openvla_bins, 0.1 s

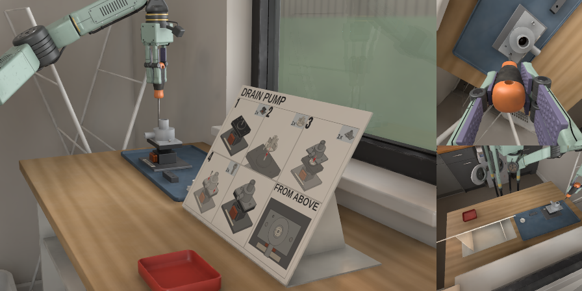R -169 -196 1564, 0 98 22, -50 19 -85, 31. Base. Camera 403, 0 -98 -22

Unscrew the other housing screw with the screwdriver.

128 128 128 127 171 138 1 128 128 128
